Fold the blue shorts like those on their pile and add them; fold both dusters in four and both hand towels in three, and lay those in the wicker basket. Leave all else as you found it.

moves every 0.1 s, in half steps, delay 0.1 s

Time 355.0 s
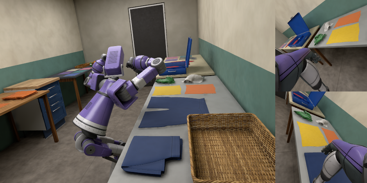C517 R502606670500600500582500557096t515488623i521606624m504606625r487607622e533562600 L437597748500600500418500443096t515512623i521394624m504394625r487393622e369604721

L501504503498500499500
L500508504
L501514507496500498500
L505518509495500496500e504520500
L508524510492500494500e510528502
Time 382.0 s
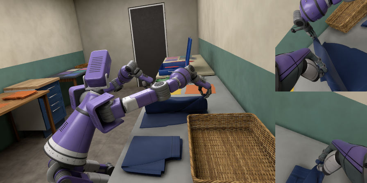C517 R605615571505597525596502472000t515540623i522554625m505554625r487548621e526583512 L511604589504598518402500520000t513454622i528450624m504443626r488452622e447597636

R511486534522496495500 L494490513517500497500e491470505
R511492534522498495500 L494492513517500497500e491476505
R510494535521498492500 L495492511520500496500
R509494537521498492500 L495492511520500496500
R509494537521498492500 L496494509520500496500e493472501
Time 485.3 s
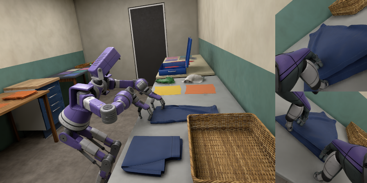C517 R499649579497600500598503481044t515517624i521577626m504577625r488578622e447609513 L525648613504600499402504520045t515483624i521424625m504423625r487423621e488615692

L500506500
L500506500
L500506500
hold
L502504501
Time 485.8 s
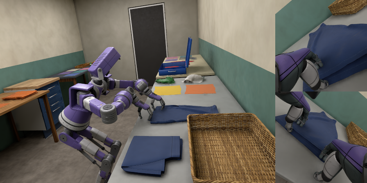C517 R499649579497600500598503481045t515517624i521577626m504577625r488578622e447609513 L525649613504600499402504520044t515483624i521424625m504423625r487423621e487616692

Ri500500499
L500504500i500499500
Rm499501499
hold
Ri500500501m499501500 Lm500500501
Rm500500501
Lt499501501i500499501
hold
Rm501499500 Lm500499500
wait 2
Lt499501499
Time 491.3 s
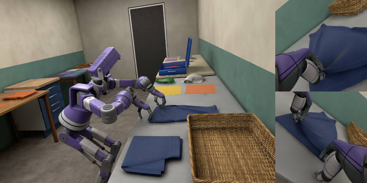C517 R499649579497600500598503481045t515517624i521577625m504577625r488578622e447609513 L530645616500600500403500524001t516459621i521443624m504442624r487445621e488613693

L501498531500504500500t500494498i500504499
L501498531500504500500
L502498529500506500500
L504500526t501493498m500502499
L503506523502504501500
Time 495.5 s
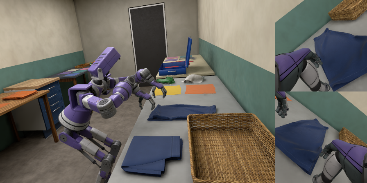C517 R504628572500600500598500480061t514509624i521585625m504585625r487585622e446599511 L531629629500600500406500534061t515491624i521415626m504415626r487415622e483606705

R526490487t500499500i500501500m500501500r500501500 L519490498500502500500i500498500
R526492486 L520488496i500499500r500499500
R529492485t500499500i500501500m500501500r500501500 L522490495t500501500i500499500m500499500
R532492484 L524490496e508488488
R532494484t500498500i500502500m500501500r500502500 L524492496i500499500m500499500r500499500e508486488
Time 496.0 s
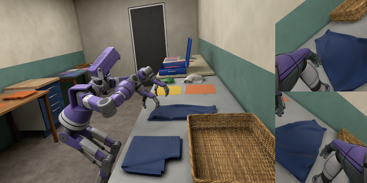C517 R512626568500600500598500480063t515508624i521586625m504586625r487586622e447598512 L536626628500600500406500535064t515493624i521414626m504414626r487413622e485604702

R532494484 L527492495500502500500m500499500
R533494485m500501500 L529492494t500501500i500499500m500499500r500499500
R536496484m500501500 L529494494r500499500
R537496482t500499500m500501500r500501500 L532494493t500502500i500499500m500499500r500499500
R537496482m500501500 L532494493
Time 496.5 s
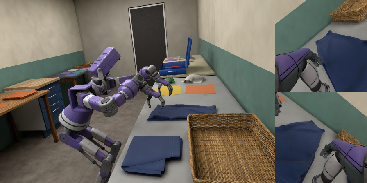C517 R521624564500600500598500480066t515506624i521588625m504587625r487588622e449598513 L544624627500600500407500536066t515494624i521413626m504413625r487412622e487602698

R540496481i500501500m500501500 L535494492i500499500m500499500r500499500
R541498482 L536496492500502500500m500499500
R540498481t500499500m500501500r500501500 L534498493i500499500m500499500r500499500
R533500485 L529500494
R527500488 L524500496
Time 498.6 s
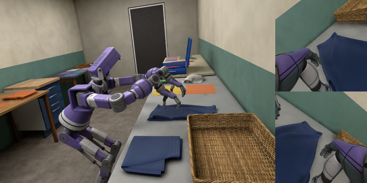C517 R546628563500600500596500471069t515505624i521588625m504589625r487590622e461598528 L567628618500600499407500537069t515495624i521411626m504411625r487411622e493601678

R525530513501510498500 L522530486
R521532512501510498500 L518532489
R516534507500508500500 L514534493501500498500
R515534507 L511534494e499508493
R510536507498502499500 L507536494
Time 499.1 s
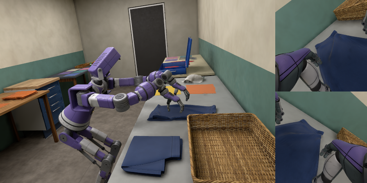C517 R553636566501600500593499464069t515505624i521588625m504589625r487590622e465601534 L573636615501600499407502537069t515495624i521411626m504411625r487411622e494604672

R508538506 L506536496
R506536505 L503536497
R504528502 L503530499
R502520501 L503520499
R501512498 L502512501
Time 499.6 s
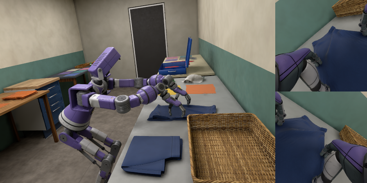C517 R555645568502600499593498463069t515505624i521588625m504589625r487590622e466605537 L575645614502600499407502537069t515495624i521411626m504411625r487411622e493607670

R500504500 L500506500
R500502500
L500500500
hold
R500500500 Lt501501500
R500502500 L500504500
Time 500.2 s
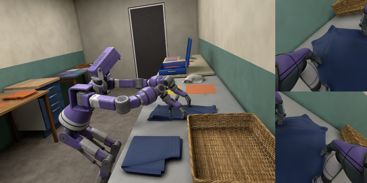C517 R555647567502600499593498463069t515505624i521588625m504589625r487590622e466606537 L575647614502600499407502537069t515495624i521411626m504411625r487411622e493608670

R500506500 L500506500
R500510500 L500508500
R500510500 L500508500t499500500
R500508500 L500508500
R500510500 L500508500t499499500
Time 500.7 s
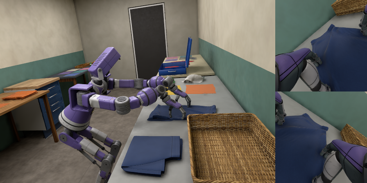C517 R555649567502600499593498463069t515505624i521588625m504589625r487590622e466606537 L575649614502600499407502537070t516496624i521411626m504411625r487411622e493609670

R500512500i499501500 L502510501
L502510501
Rm500501501
Rt501499501 L502510501
Lt498499500
R501512498 L500512500i500499499
Lm500499500
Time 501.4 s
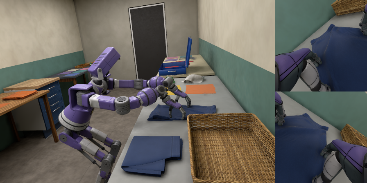C517 R555649567502600499593498463069t515505625i521589625m504589626r487590622e466607537 L575649614502600499407502536070t516496624i521411626m504411625r487411622e493609670

R500512500
R500512500500500500500t500501500i500499500m500499500r500496500
Rt500506500i500496500m500498499r500494500
Rt500508500i500495500m500497499 Li500500501
Rr500497500
Rt501505500m500498500r500497500 Lt498499500
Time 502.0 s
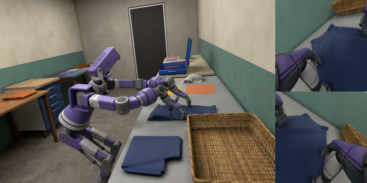C517 R555649568502600500593498463065t515506625i521586625m504587625r487584622e466607537 L575649614502600499407502536070t515496624i521410625m504410625r487411622e493610670

hold
Rt501502500r500497500
Ri500499500
R501512498499500502500t500502500 Li500500499
R501512498501500503500t500501500 L504512502499502502500
L504512502501502503500t499497500i500501500m500502500r500502500
Ri500499500r500501500 Lt500495500i500503500r500506500
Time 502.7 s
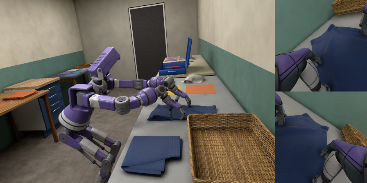C517 R555649567501600501593499463064t515506624i521586625m504586625r487581622e466607537 L575649614501600499407501537070t515496624i521411625m504411625r487411622e493609670

R500512500499500502500i500501500m500501501r500505500 Lt500488500i500506501m500503500
Rt500501500r500507500 Lt501483500i500509500m500505500
Rt500503500i500499500m500499500r500504500 Lt501482499i500510500m500506500r500503500
Rt501505500i500497500r500495500 Lt501485499i500509500m500506500r500504500
Rt501510500i500494500m500497500 Lt500491499i500507500m500506500r500506500
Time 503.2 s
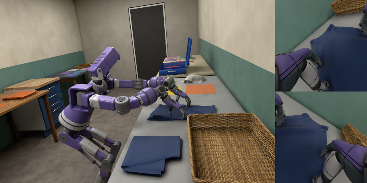C517 R555649567501600500593499463064t515507624i521586625m504586625r487586622e466607537 L575649614501600500407501537050t516483624i521418625m504416625r487417622e493609669

Rt501512500i500493500m500496500 Lt500497500m500505500r500507500
Rt501514499i500492500m500495500r500497500 Lm500504500r500506500
Rt501514499i500491500m500495500r500497500 Lt500502500i500502499m500501500r500501500
Rt500509499m500496500r500495500 Lt499507501i500498500m500498501r500495500
Rt500504500m500496500r500494500 Lt499510500i500495500m500496500r500492500
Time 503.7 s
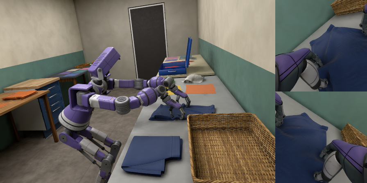C517 R555649567501600500593499463045t516519624i521579625m504580625r487578622e466607537 L575649614501600499407501537042t516479624i521422625m504421625r487424622e493609669

Ri500495499m500496500r500494500 Lt499511501
Rt499500500 Lt499510500i500495500m500497500
Ri500497500r500497499 L500512500t500509500
Rt499499500 Li500497500m500498501
Rr500499500 Lt500502500i500501500m500501500r500502500
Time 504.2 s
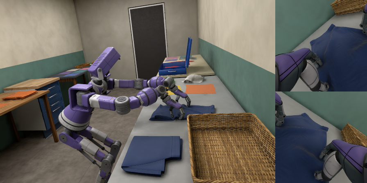C517 R555649568501600500593499463040t516520624i521576625m504576625r487571622e466607537 L575649614501600500407501537057t514489624i521417625m504417625r487417622e493609669

Rt499498500i499500500m500501500r500502500 Lt501494500i500503500r500505500
Rt499495501i500503500m500503501r500507500 Lt501488500i500506500m500502500
Rt499494501i500505500m500505501r500510500 Lt501482499i500508500m500504500
Rt500493501 Li500508500r500502500
Rt500494500i500504500m501504500 Lt501491499m500503500r500503500
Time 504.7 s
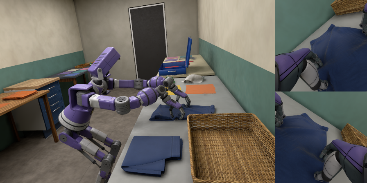C517 R555649568501600500593499463047t515517624i521579625m504579625r487579622e466607537 L575649614501600500407501537041t515477624i521422625m504421625r487422622e493609669

Rt500494500i500503500m501504500 Lm500503500r500505500
Rt500494500i500503500 Lt500500501r500505500
Rt500499500i500499500m500499500r500498500 L499514502t500501501
Rt500506500i500497500m500499500r500495500 Lt500503501i500501500r501500500
Rt500512499i500494500m500497500r500495500 Lt500507501i500499500m500499501r500496500
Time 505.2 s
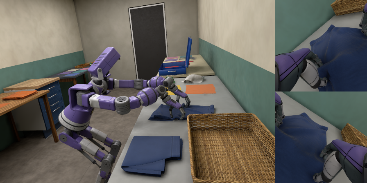C517 R555649567501600500593499463052t515513624i521581625m504581625r487580622e466607537 L575649614502600499407502537036t515475624i521424625m504423625r487428622e493609669

Rt501519498i499490500m500495500 Lt500510501i500498500m500498501r500494500
Ri499491499r500498500 Lt500510501i500498500r500495500
Rt500510499m500496500r500497500 L502512501t500510500i500498500
Rt500503500i500495500m500497500r500494500 Lt500510500i500498500m500498500
Rt500499500i500497500 L500514500i500498500
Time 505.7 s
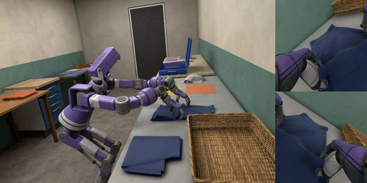C517 R555649567501600500593499463029t516529623i521573625m504575625r487574622e466607537 L575649614501600500407501537045t515482624i521423625m504422625r488422622e493609669

R500512500t500498500r500496500 Lt500503500i500499500m500499500r500502500
Rt500496501i500499500r500501500 L500512500t500494500i500502500m500501500r500506500
Rt499492501i500502500m500502500r500505500 Lt501487499i500506500m500503500
Rt499490502i500504501m500503501r500507500 Lt501481498i500510499m500505500
Rt499489502
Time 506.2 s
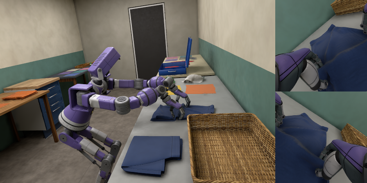C517 R555649567501600500593499463032t515526623i521572625m504574624r487573622e466607537 L575649614501600500407501537040t515479624i521425625m504423625r488427622e493609669

Rt500490501i500505501 Lt500492499m500504500r500503500
Rt500491500i500504500m500502500 Lt500499500m500503500r500505500
Rt500492500i500504500m500502500 L499512502t499502501i500503500r500505500
Rt500496500i500501500m500499500r500498500 Lt499503501i500502500
Rt500504500i500498500m500499500r500495500 L499514502t499505501i500500501r500500499
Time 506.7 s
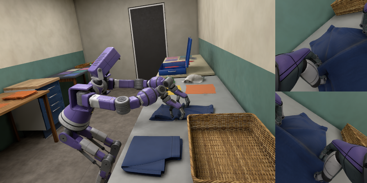C517 R555649567501600500593499463044t515517624i521576625m504576625r487576622e466607537 L575650614502600499407502537024t516469623i521430625m504429624r488432622e493609669

Rt501512499i500494500m500497500r500494500 Lt499509502i500498501m500498501r500496500
Rt501520496i500490498m500495499 Lt499511502i500496501m500497501r500493500
R500512500t502519496i500490498 Lt500510501i500496500m500497501
Rt501511498i500493499m500496500r500497500 L501514503t500510501i500496500m500497501
Rt500501501i500497500r500496500 Lt500510501i500496500
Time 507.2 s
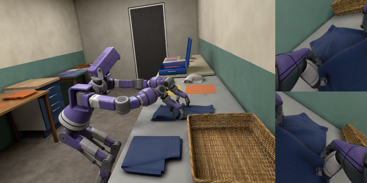C517 R555649567501600500593499463020t516534621i521568624m504571624r487570622e466607537 L575649614502600499407502537033t515476624i521428625m504427625r488426622e493609669

Rt499496502i500499501 Lt500509501m500497501
R498512499t499496502r500497500 Lt500503500i500500501m500501500r500502500
Rt499494501i500500501r500500501 L500514500t500496500i500502500r500506500
Rt499492502i500503501m500501501r500504500 L500512500t501489498i500505499m500503499
R500514500t499490502i500504501m500502501r500506500 Lt501483497i500508498m500504499
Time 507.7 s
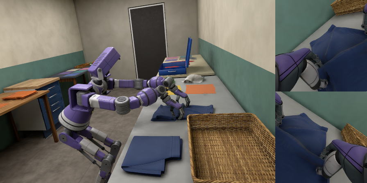C517 R555649567501600500593499463022t516531623i521567625m504570624r487567622e466607537 L575649614501600499407501537037t515479624i521427625m504427625r488429622e493609669

Rt500491502i500505501m500502501 Lt501486497
Rt500491501i500506500 Lt500493499m500502500r500502500
R498514499t500491501i500506500m500502501 L502512501t500501501i500502501r500503500
R498512499t500491500m500502500 Lt499504502i500501501
Rt500492501i500504501m500503501 L499512502t499504502i500500501m500500501r500502500
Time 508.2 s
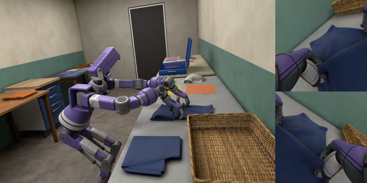C517 R555649567501600500593499463032t515524624i521571625m504571625r487572622e466607537 L575650614502600499407502537019t516466622i521433625m504431624r488434622e493610669

L499514502t499504501m500501501r500502500
Rt499500501i500500501m500499501r500498500
Rt500504500i500498500m500499500r500495500 Lt499505501m500500501r499500500
Rt500514498i500493499m500496499r500495500 Lt499506501i500499500r500496500
Rt501522495i500488497m500493498r500495500 Lt499507501i500498500m500499500r500494500
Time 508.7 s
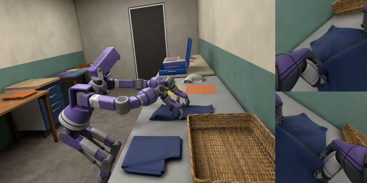C517 R555649567501600500593499463032t516523624i521570625m504571625r487568622e466607537 L575650614502600499407502537022t516469623i521433625m504432625r487435622e493610669

Rt501520494i500489497m500493498 L499514502t499505501i500500501m500501500r500497500
Rt501515496i500491498m500494499r500496500 Lt499505502i500500501
Rt500505499i500495500 Lt500501500m500500501r500505500
R500510500t500501500i500498500m500498500r500497500 Lt500495499i500503499m500502500r500506500
R500512500t500501500i500497500m500497500r500497500 L499514502t500490498i500505498m500504499
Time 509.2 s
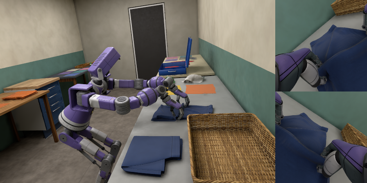C517 R555649567501600500593499463010t516538621i521562624m504565624r487563622e466607537 L575649614502600499407502537024t516471624i521433626m504432625r487434622e493609669

Rt499500500r500497500 Lt501485496i500508497m500505498
Rt500502500 Lt501485496i499509498m500505499
Rt500509497i499494498m501495499r500498500 Lt501487495i499508498r500501500
Rt501512497i499493498 Lt501489496i499509498m500503499r500502500
Rt501513496i500492498m500495499 Lt501489496m500504499
Rm500495499r500499499 L501514503i500509498r500502500
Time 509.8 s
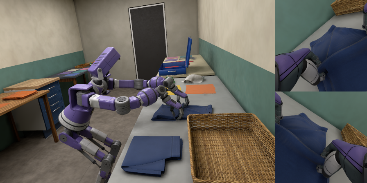C517 R555649567501600500593499463009t516538622i521561624m504562624r487560622e466607537 L575650614502600499407502537008t516460621i520437624m504437624r487438622e493610669

R500514500t501513495i500490497r500498499 Lt501489496m500504499
R500514500m500494498 Li500510497m500504499r500502500
Rr500498500 Lt501488496m500504499
hold
R500512500 Lm500504499
Lm500505499r500502500
Rt500514495
Lt501487495i500510497
Rm501494498
Ri499490497r500498500
hold
Li499510497
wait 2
R498510499 L499510502
R498504499 L499504502
R501492498 L501492503i500511497
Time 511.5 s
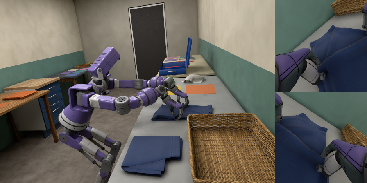C517 R555649568501600500593499463007t517538622i521560625m504561624r487557622e466607537 L575650614502600499407502537007t516460622i521438624m504439624r487441622e493610669

R501480498499502502500 L500478500501500503500m501505498r500502499
R500466500499502502500i500490497m500495499 L500462500501500503500t501487495
R500454500499502502500t500514495m500495499 L498452499t501487495
R500446500r500499500 L496446500m500505499
R500446500498500499500i500489496m500495498r500498500 L496444500
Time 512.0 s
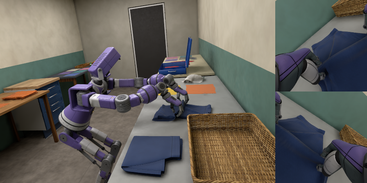C517 R555643567500600500593500462005t517539622i521560625m504559625r487557622e467603538 L575643614500600500407500537005t516459622i521439625m504440624r487442622e494606669

R498446499499498497500t500515494m500494498 L495446502499498497500t501487495
R498446499500496496500 L494446499500496496500t501486495i499511496r500502500
R498444499500496496500t500515494 L493446501500496496500
R498446499497496497500 L493444501497496497500m500505498
R498446499497496497500 L492446503497496497500i500512496e499472511
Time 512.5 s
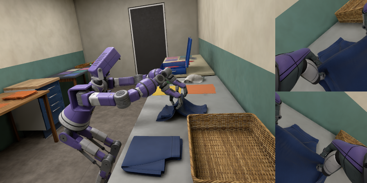C517 R555628567502600499593498464005t517539623i522560625m504558625r487555622e467596537 L573628614502600500407502535004t516459622i521439625m504440625r487443622e494600670

R497446501498496495500r500499499 L490446502500496496500t501486494
R496446500i499488496 L488446501500498496500
R496446498499496497500 L488446501497498497500r501502500
R496446498498496495500 L488446503497496497500
R494448499498494495500t500516494 L487446500498494495500
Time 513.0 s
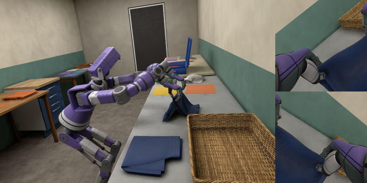C517 R554614567506600498594494467005t517539623i521559625m504558625r487555621e466589537 L571614615506600498406506533004t516459622i521439625m504440625r487443622e494593672

R492448498498494495500 L485448500498494495500
R492448498498494495500 L484448501498494495500
R492448498499494493500m500494498r500499500 L483450503499494493500
R492450498499494493500 L479450502499494493500
R490450498498494495500 L478450501498494495500
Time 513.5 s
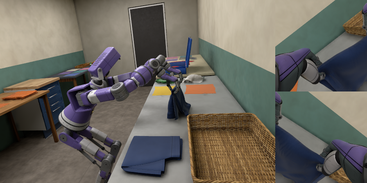C517 R552600567511599496595488472005t518539623i521560625m504558625r487555621e465583536 L567600615512599497405512527004t516459622i521439625m504440625r488443623e493588674

R487450499498494495500i499487496 L475448502498494495500e496470509
R486450498499494493500t500517494 L475450502500494496500
R486454498498494495500r500499500 L475454502500494496500
R487458499500494496500m501494497 L478458499498494495500
R489470499499496497500i499486495m501493497r500498500 L482468501498496495500
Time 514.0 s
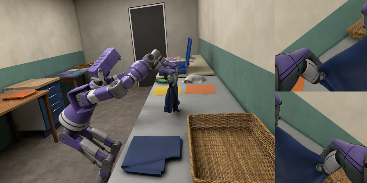C517 R550587566517598496596482478004t518539623i521560626m504558625r487554622e462578534 L561587615517599497404517522004t516459622i521439625m504440625r488443623e492582676

R494478499499498497500t499518493 L488480501
R496486498499498497500 L493486501
R498494499 L496494500500498500500
R500498500 L498498499
hold
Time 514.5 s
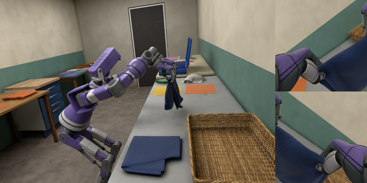C517 R548582566519598496596480480004t518539623i521560626m504558625r487553622e461576533 L558582615519598496404520519004t516459622i521439625m504440625r488443623e491579676

hold
hold
hold
hold
hold
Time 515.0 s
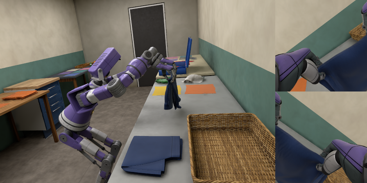C517 R548582566519598496596480480004t518540623i521560626m504558625r487553622e461576534 L558582615519598496404520519004t516459622i521439625m504440625r488443623e491579676

hold
hold
hold
hold
hold
